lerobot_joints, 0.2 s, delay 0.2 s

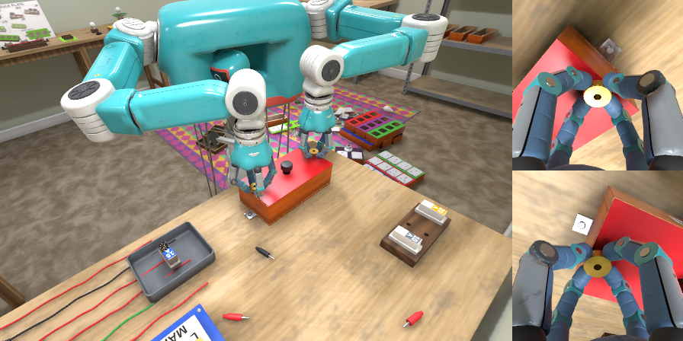R joints 78 33 -62 91 -99 97 161, 473 -85 77, -1 1 -100, 0 100 1, 18, tips 0 -16 122, 16 0 122, 0 16 122, -16 0 122. L joints 83 40 -72 109 -92 89 -162, 401 93 77, -1 0 -100, -38 93 0, 18, tips 0 16 122, 16 0 122, 0 -16 122, -16 0 122. Torso joints 375. Base. Camera 914 -197 481, -76 20 -62, 30 95 -6
{"right_j1.pos": 78.2, "right_j2.pos": 32.5, "right_j3.pos": -62.2, "right_j4.pos": 90.5, "right_j5.pos": -98.6, "right_j6.pos": 96.8, "right_j7.pos": 161.2, "right_grip.pos": 14, "right_thumb_x.pos": 0.0, "right_thumb_y.pos": -15.7, "right_thumb_z.pos": 121.7, "right_index_x.pos": 15.7, "right_index_y.pos": 0.0, "right_index_z.pos": 121.7, "right_middle_x.pos": 0.0, "right_middle_y.pos": 15.8, "right_middle_z.pos": 121.6, "right_ring_x.pos": -15.9, "right_ring_y.pos": 0.0, "right_ring_z.pos": 121.7, "left_j1.pos": 83.2, "left_j2.pos": 40.2, "left_j3.pos": -71.9, "left_j4.pos": 109.2, "left_j5.pos": -92.2, "left_j6.pos": 89.4, "left_j7.pos": -162.4, "left_grip.pos": 14, "left_thumb_x.pos": 0.0, "left_thumb_y.pos": 15.5, "left_thumb_z.pos": 121.9, "left_index_x.pos": 15.6, "left_index_y.pos": 0.0, "left_index_z.pos": 122.1, "left_middle_x.pos": 0.0, "left_middle_y.pos": -15.9, "left_middle_z.pos": 122.1, "left_ring_x.pos": -15.8, "left_ring_y.pos": 0.0, "left_ring_z.pos": 121.8, "t1.pos": 375.0, "forward.pos": 0.0, "left.pos": 0.0, "turn_left.pos": 0.0}

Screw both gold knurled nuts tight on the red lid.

{"right_j1.pos": 79.1, "right_j2.pos": 32.9, "right_j3.pos": -63.4, "right_j4.pos": 90.3, "right_j5.pos": -97.6, "right_j6.pos": 96.1, "right_j7.pos": 136.4, "right_grip.pos": 22, "right_thumb_x.pos": 0.0, "right_thumb_y.pos": -20.8, "right_thumb_z.pos": 121.3, "right_index_x.pos": 20.8, "right_index_y.pos": 0.0, "right_index_z.pos": 121.3, "right_middle_x.pos": 0.0, "right_middle_y.pos": 20.8, "right_middle_z.pos": 121.1, "right_ring_x.pos": -20.7, "right_ring_y.pos": 0.0, "right_ring_z.pos": 121.1, "left_j1.pos": 83.0, "left_j2.pos": 40.1, "left_j3.pos": -71.6, "left_j4.pos": 109.4, "left_j5.pos": -92.6, "left_j6.pos": 89.9, "left_j7.pos": -137.3, "left_grip.pos": 21, "left_thumb_x.pos": 0.0, "left_thumb_y.pos": 20.6, "left_thumb_z.pos": 121.5, "left_index_x.pos": 21.0, "left_index_y.pos": 0.0, "left_index_z.pos": 121.7, "left_middle_x.pos": 0.0, "left_middle_y.pos": -20.7, "left_middle_z.pos": 121.6, "left_ring_x.pos": -20.5, "left_ring_y.pos": 0.0, "left_ring_z.pos": 121.2, "t1.pos": 375.1, "forward.pos": -0.2, "left.pos": 0.0, "turn_left.pos": 0.0}
